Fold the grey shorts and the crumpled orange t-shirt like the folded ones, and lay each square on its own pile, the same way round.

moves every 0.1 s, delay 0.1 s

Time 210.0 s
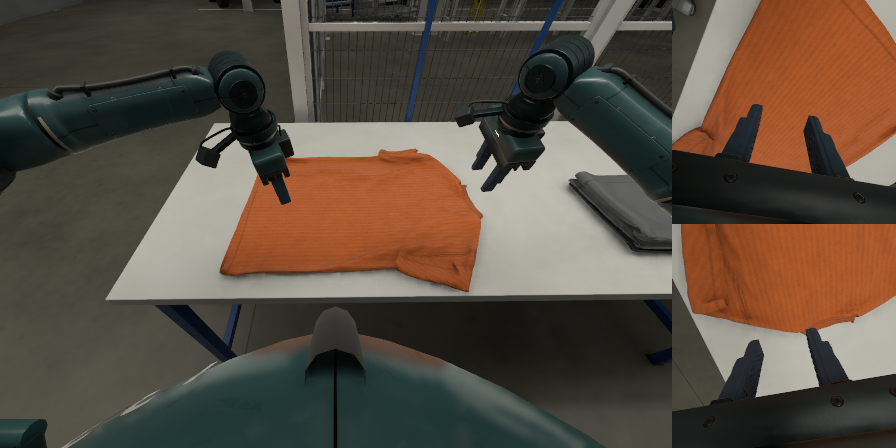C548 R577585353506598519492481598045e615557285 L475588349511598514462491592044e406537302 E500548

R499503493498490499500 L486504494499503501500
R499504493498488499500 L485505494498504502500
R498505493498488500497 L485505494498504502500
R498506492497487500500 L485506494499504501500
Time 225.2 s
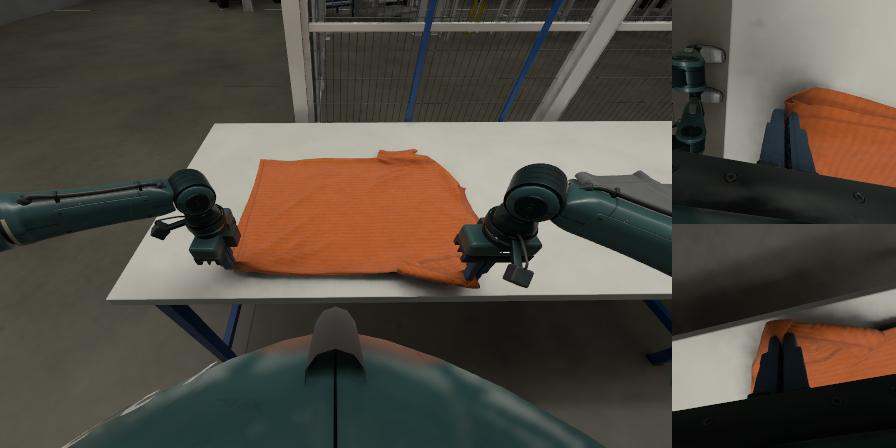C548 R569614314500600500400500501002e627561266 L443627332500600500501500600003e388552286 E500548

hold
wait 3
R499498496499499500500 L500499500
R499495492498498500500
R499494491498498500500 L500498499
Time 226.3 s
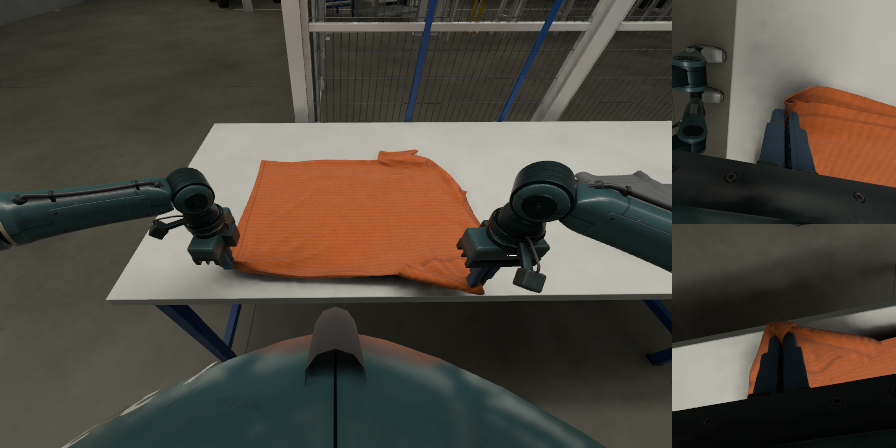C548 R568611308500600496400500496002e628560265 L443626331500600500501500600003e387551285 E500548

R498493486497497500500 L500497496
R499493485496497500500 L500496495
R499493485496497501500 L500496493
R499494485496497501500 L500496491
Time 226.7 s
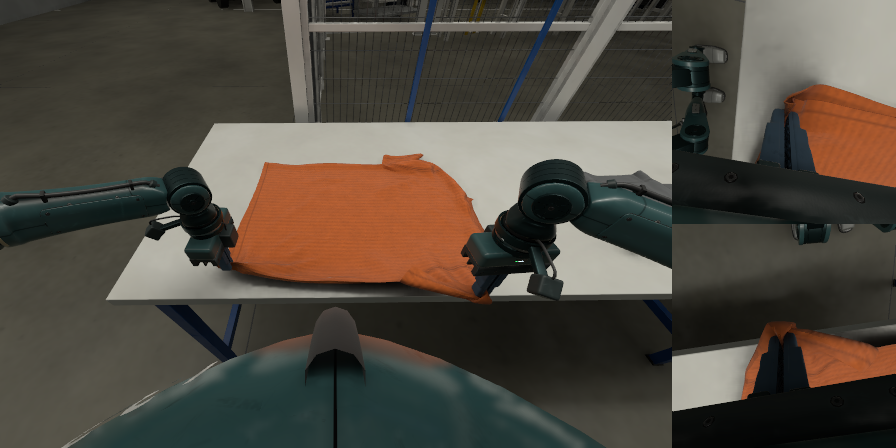C548 R567608302500600492400500492002e628559264 L443625329500600500501500600003e386551284 E500548

R500494485496497500500 L500496489
R500494486497497500500 L500495488
R499495486497498500500 L499495486
R499496487497498500500 L499495485
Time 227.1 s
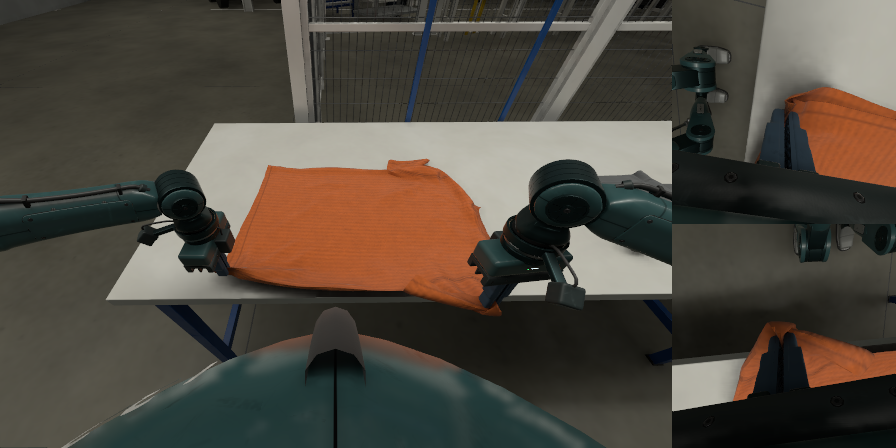C548 R567605295500599486401498488002e629557262 L443622324500600500501500600003e384550282 E500548

R500496488497498500500 L500496485
R500496489497498500500 L500496486
R500497490497498501500 L500496486
R500497491497498501500 L500496486
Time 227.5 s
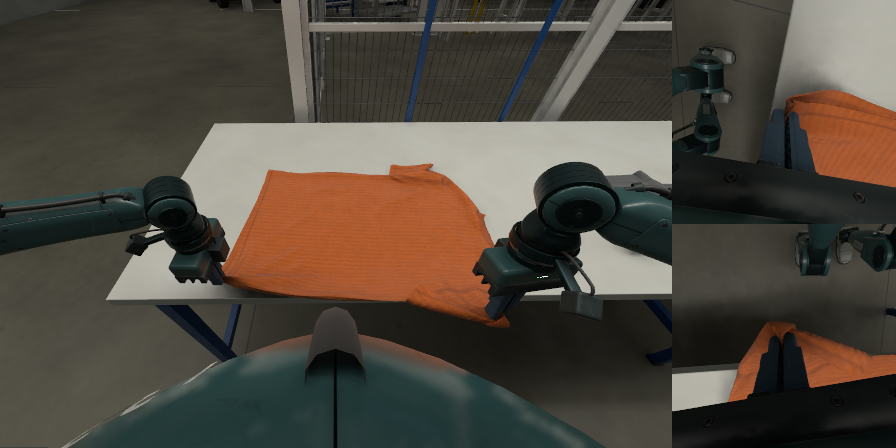C548 R567603290500598482401497485002e630557261 L442621318499600500501500600003e382549278 E500548

R500498492 L500497488
R500499495 L500498493
hold
L500500500
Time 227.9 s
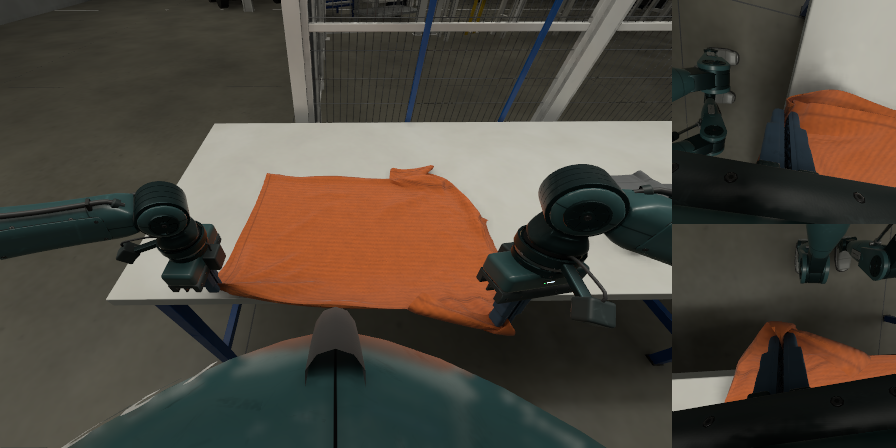C548 R567602287500598480401496484002e631556260 L442619314499600500501500600003e380549276 E500548

Le499496500
hold
hold
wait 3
R500496505501499500500 L500499503
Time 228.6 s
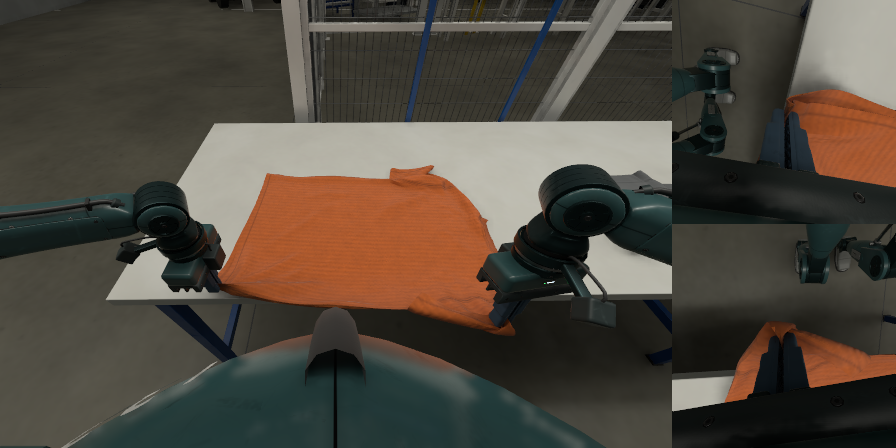C548 R567602287500598479401496484002e631556260 L442619313500600500501500600003e380548276 E500548

R500492510503498500500 L500497505
R500490512504498500500 L500497507500501499500
R500490512505498500500 L500497507
R499491512505498500500 L500497507500501500500
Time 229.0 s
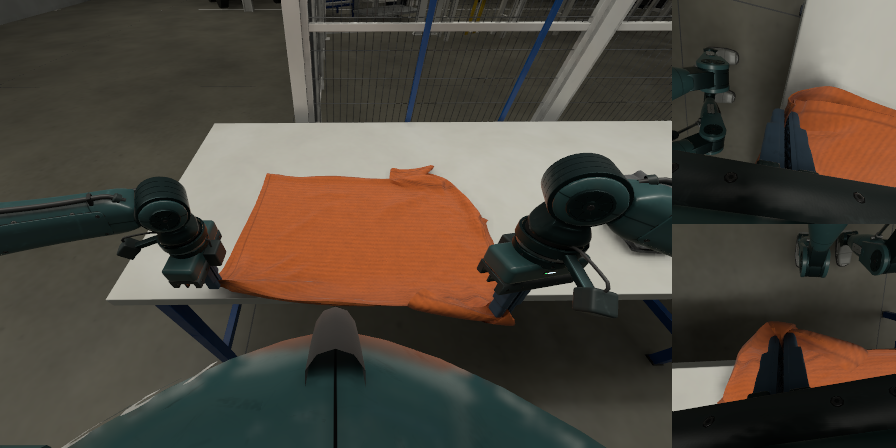C548 R567600291500599483402497482002e630555262 L442619315500600500501500600003e380548277 E500548

R499491513505498500500 L500497507
R500491514505498500500 L500497507
R500491515505498500500 L500497508501501500500
R500491515505498500500 L500497509
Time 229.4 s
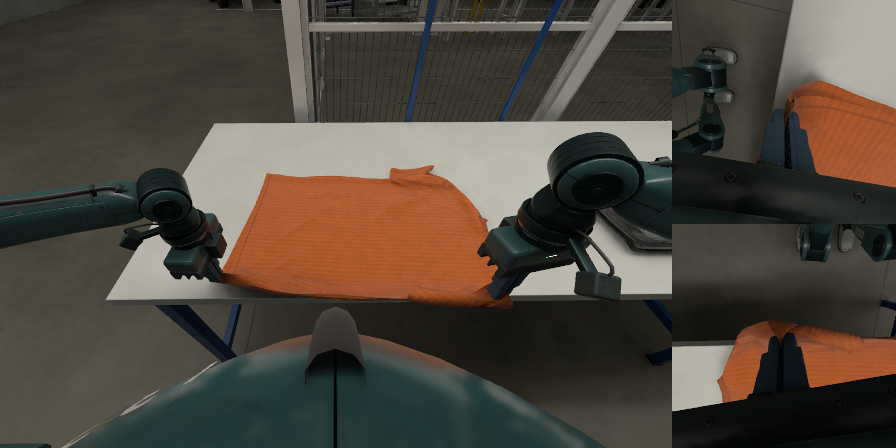C548 R567596297500600491402498479002e629555264 L442617318500600499502501600003e381547278 E500548

R500491516505497501500 L501498509500501500500
R500491517506497500500 L501498509
R500491518506498500500 L500498510
R499490519507498500500 L500498511500501500500
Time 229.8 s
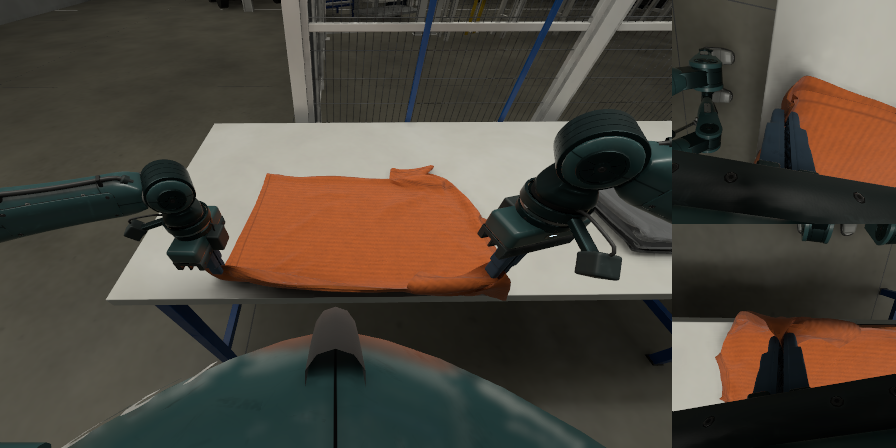C548 R567592304500600499403500475002e628555266 L443616322500600500504500600003e382547280 E500548

R499490521508497500500 L500498512e505497507
R500490522508496500500 L500498513e505497507
R500491523508496499500 L501498513e505498507
R499492524508497499500e498495507 L501499512
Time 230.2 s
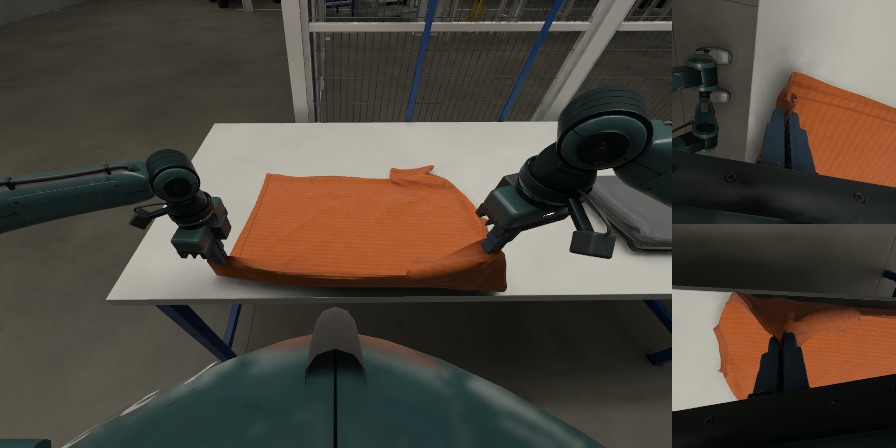C548 R566587313500600510404503471002e627554269 L443615328500600500505500600003e384547283 E500548

R500495524508497500500e497497505 L501499512
R500499523506497500500e497501505 L501500511
R500504522504497499500 L500502510
R500509522503497499500 L500504509
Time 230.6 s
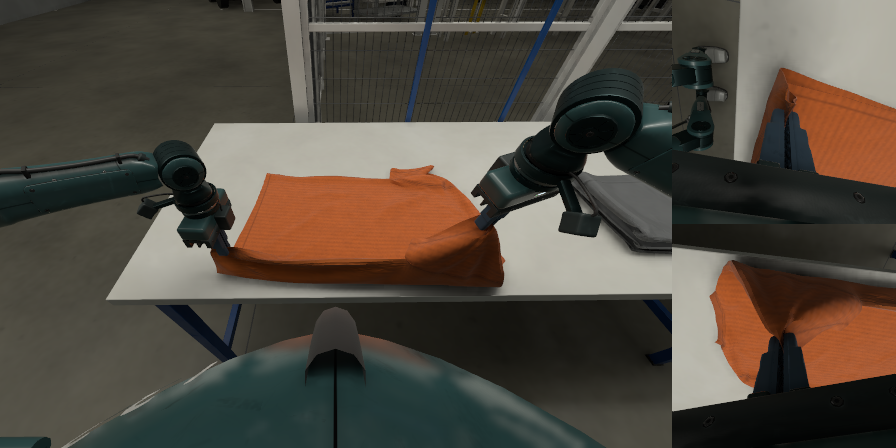C548 R566585322500598520406507467002e626553272 L443615332500600500505500600003e387546286 E500548

R500514522503497499500 L500505508
R500518521503497499500 L500506507
R500518520502497499500 L500506507
R500517520501497500500 L501506507
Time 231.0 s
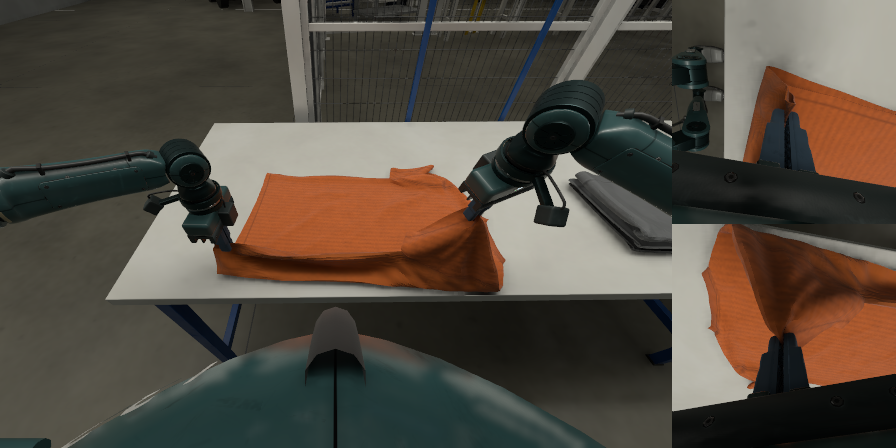C548 R566591333501597524408510463002e623556275 L443617337500600500504500600003e389547287 E500548

R500517520 L501506506
R500516519500498499500 L500506506
R500516518499498499500 L500505506
R501516517499498500500 L500505506
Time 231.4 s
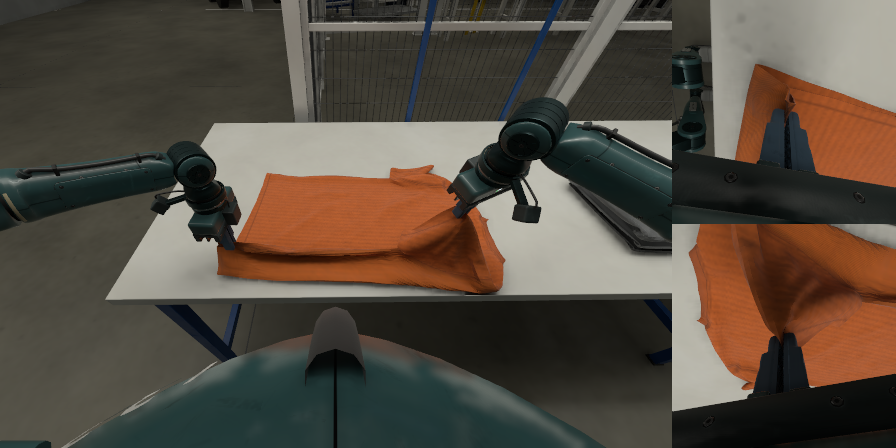C548 R567598342500597525409511460002e620559278 L444619339500600500504500600003e390548289 E500548

R501516516499498500500 L500505506
R501516516499498499500 L500505505
R500515516499498499500 L500505505
R500515514499498499500 L500505505
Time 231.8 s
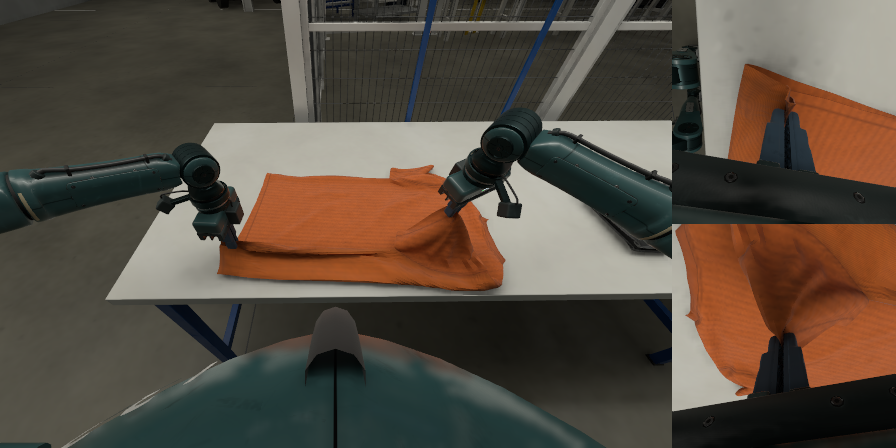C548 R567606349500597523410510457002e617562281 L444621342500600500504500600003e392550290 E500548

R501515514499499500500 L501505504
R501514514499499500500 L500505504
R501513513498499500500 L500504504
R500513512498499500500 L500504504
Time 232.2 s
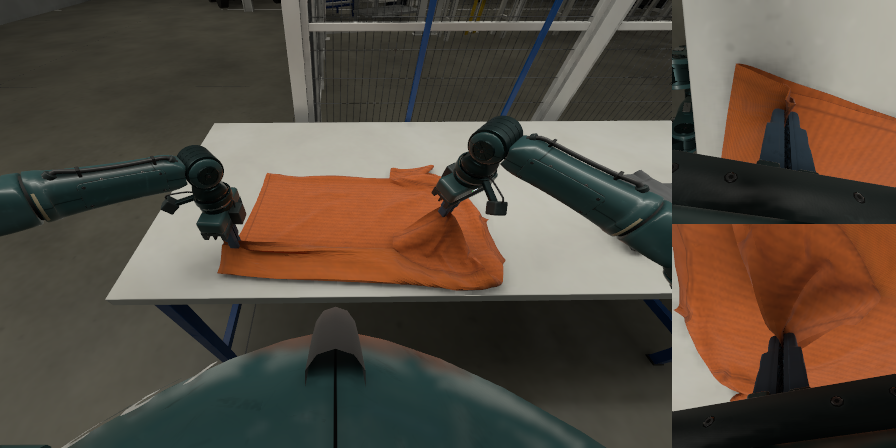C548 R567612356500598521411510455002e613564285 L444624344500600500504500600003e393551292 E500548

R500513512499499500500 L500504504
R500512511499499499500 L500504504
R500511511499499499500 L500503503
R501511511499499500500 L500503503
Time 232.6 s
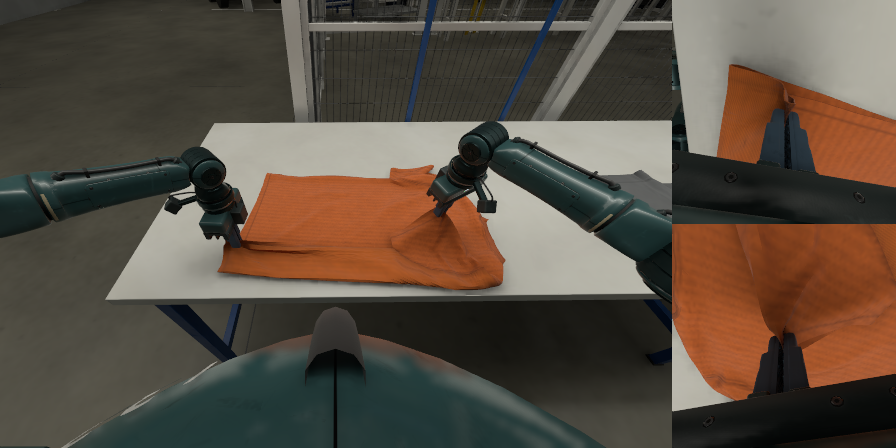C548 R567618361500598518412509453002e608566288 L444626346500600500504500600003e395552292 E500548

R501511510499499500500 L500503503
R500511509499499500500 L501504503
R500510509499499500500 L500504503
R500510509498500500500 L500503503
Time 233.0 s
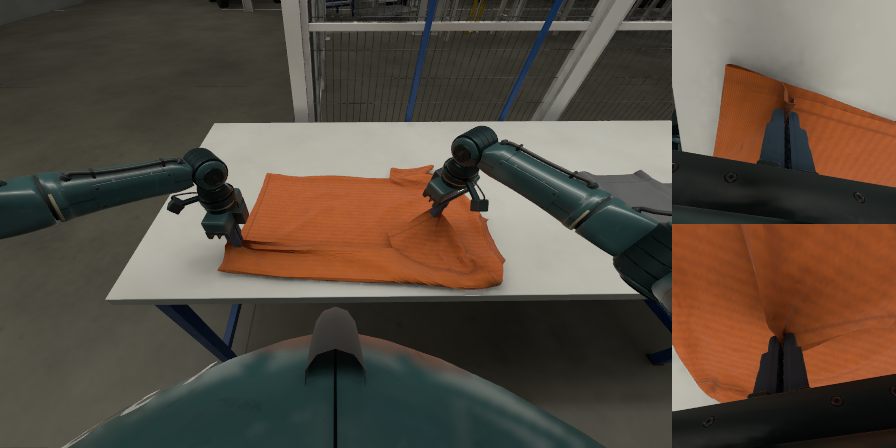C548 R568622365500599516413508452002e604567291 L444627347500600500504500600003e396552293 E500548

R500509508 L500502502
R500506505 L500502501
R501502502500499499500
hold
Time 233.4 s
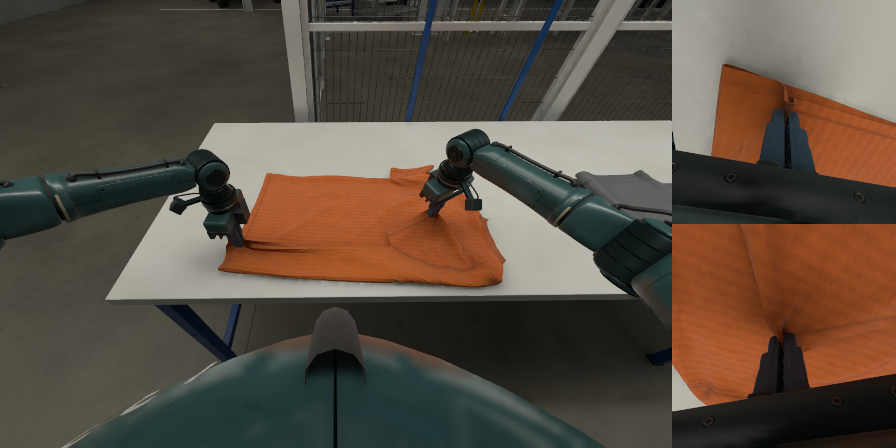C548 R568627368500599514413507452002e600568293 L444628348500600500504500600003e396553294 E500548

hold
hold
hold
R500501502 L500500502
R500503505 L500501503
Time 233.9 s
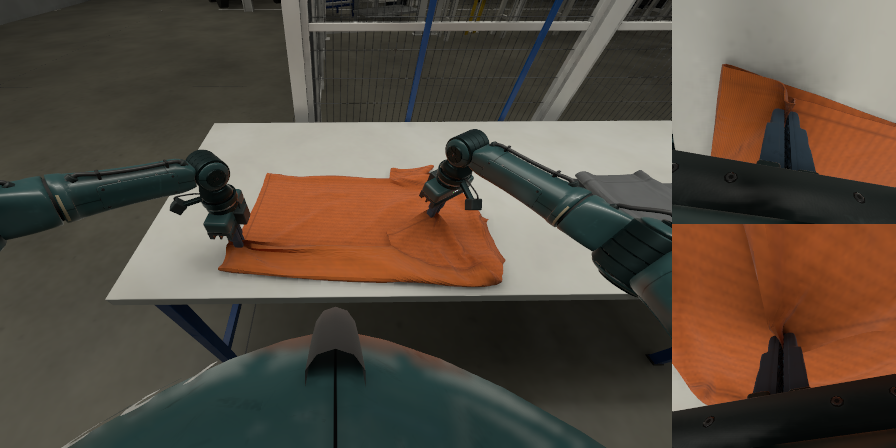C548 R568627369501599514413507451002e600568293 L444628348500600500504500600003e396553294 E500548

R500505507499500500500 L501503504
R500506508 L501504505
R500506509499500500500 L500504506
R501506509499500500500 L500503506
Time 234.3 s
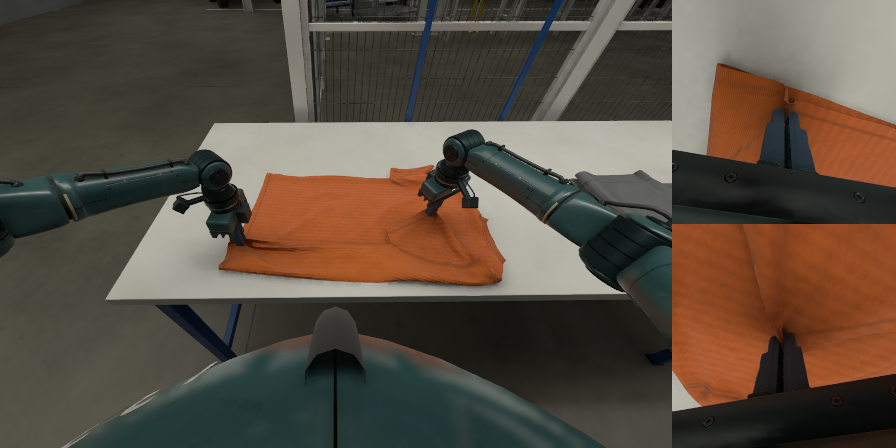C548 R568629372500599513413507451002e597568295 L444630350500600500504500600003e398554295 E500548

R501506509499500500500 L500503505
R500506508 L500503505
R500505507499500500500 L500503504
R501504506 L501503503
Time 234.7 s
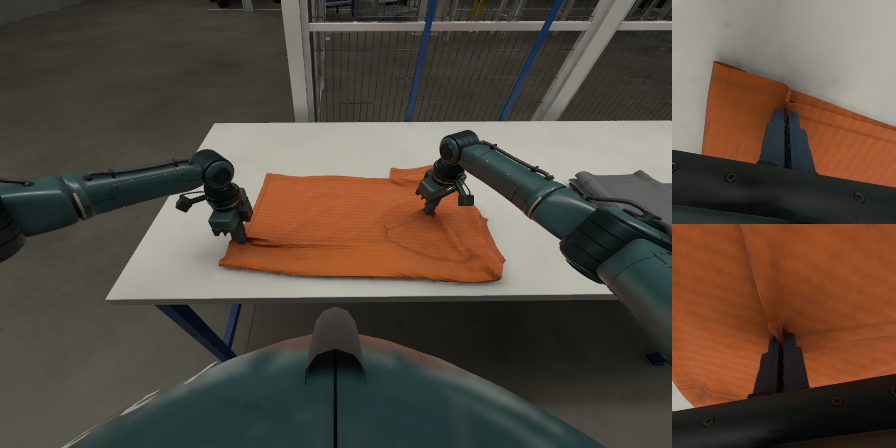C548 R568631375500599511413506451002e592568298 L444631352500600500504500600003e400555296 E500548

L501502502
R500501501
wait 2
R500500500
hold
R500500500500500500510 L500500500500500500510
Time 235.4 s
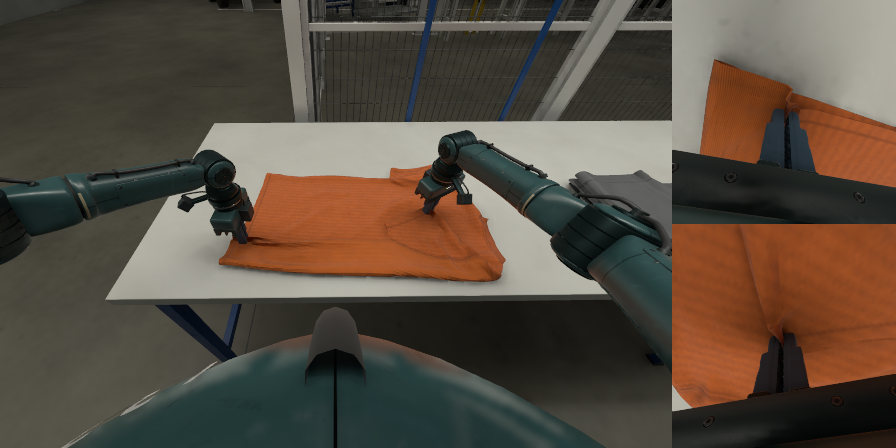C548 R568633377500599511413505451002e589568300 L444631353500600500504500600003e400555296 E500548

R500500500500500500506 L500500500500500500506
L500500501
hold
R500500500500500500508 L500500501500500500508
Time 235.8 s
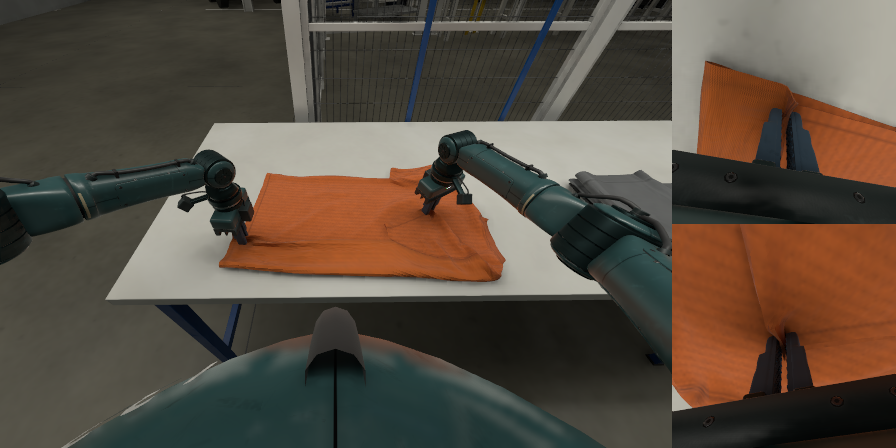C548 R568632377500599511413505451007e589568300 L444631353500600500504500600007e400555296 E500548

L500500501
R500500500500500500514 L500500503500500500516
L500500504
R500499500500500500507 L500500506500500500507
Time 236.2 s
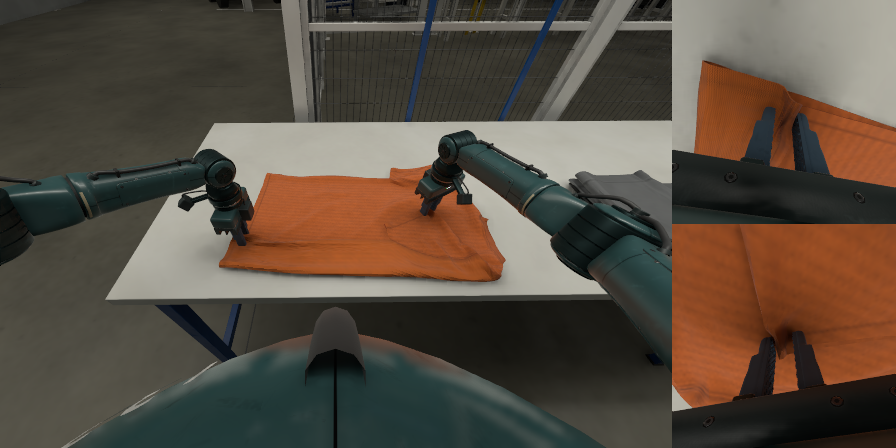C548 R568632377500599511413505451024e589568300 L444631354500600500504500600024e401555297 E500548

R500498500 L500500508
R500497501 L500500511
R501494502 L500500517e514498510
R501490502500500500503 L500499522500500500503
